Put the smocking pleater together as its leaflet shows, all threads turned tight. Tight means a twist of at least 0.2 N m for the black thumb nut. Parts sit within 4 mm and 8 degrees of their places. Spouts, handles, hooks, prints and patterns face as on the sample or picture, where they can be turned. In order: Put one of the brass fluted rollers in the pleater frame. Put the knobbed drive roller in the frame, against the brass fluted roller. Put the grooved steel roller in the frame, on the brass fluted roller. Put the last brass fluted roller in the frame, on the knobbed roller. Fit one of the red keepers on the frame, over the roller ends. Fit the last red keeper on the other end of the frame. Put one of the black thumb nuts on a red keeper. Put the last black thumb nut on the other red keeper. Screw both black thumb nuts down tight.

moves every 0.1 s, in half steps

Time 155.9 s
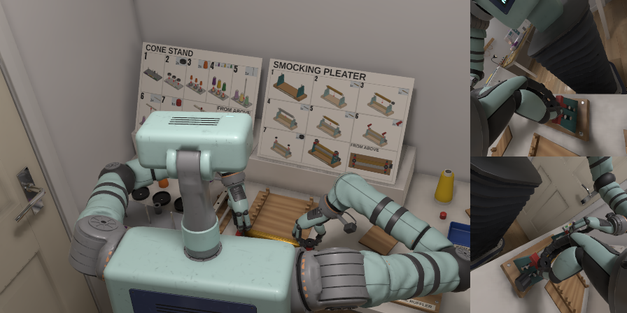C538 R525770495500600500401500515017t512523604i521552605m506554605e593735438 L481769515500600500463500593015t520474604i519447605m504447605e407723514

hold
Lt486476488i499514495
hold
L499498497500500500500
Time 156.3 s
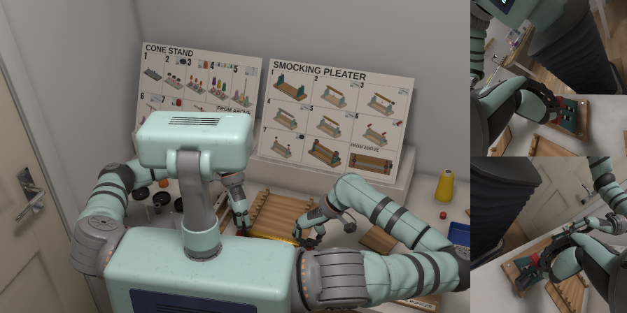C538 R525770495500600500401500515017t512523604i521552605m506553605e593735438 L481769515500600500463500593014t519475604i521449605m504447605e407723514

Rt512527489m499485493 Li498512496m501513494
Lt487476489i497509496
Li498507497
R501498498 L506496500
hold
Rt507517495i498493498m499491496 Lt495486495i499504499m500509496
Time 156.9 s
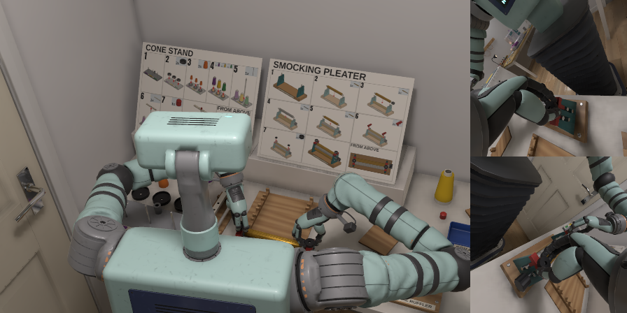C538 R525770495500600500401500515017t513522604i521552605m506553605e593735438 L480770514500600500463500593013t516474603i521452604m505445606e406723514

Rt501503500i499499500m500498500 Lt499498500i499501500m500502500
Rt500499500i500501500m500501500 Lt500501500i500499500m500499500
Rt500499500i500501500m500502500 Lt499501500i500499500m500499500
R501498498t501499500i500502500 Lt498501500i500498500m500498500
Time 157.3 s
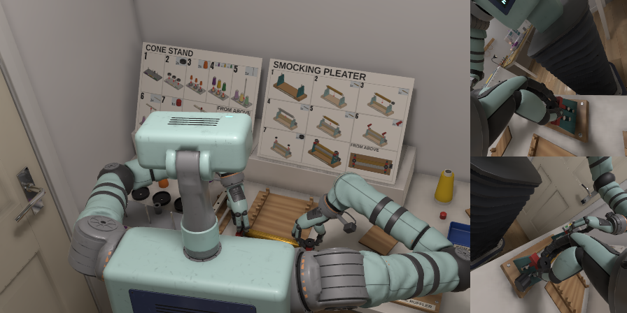C538 R525770495500600500401500515022t512520604i521553605m506555605e593735438 L481769514500600500463500593017t518476604i521449604m505444606e407723514

Rt501498500i500502500m500502500 Lt497502500i500498500m500497500
Rt501494500i500509500m500507500 Lt496507500i500491500m500493500
Rt501492500i500513500m500511500 Lt495511500i499486500m500492499
Rt500495500i499510500m500508500 Lt494512500i499486500
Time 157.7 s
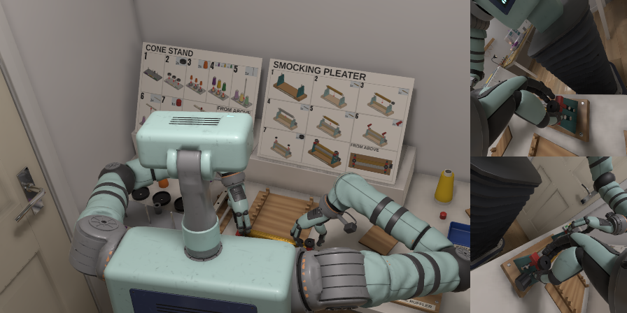C538 R525770495500600500401500515036t513514604i521563605m506563605e593735438 L481769515500600500463500593034t514484604i521439605m505437605e407723514

Ri499504500 Lt497505500i499493500
Lt499501500m500499500
Lt501498500
hold
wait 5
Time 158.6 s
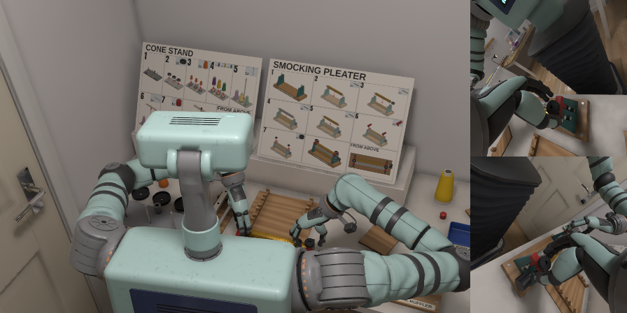C538 R525770495500600500401500515039t512513604i520565605m506565605e593735438 L481769515500600500463500593039t513486604i520434605m506435605e407723514

R499496497500472500500
R499498497500442500500
R498498499500432500500m499500500
R496496499501434498500
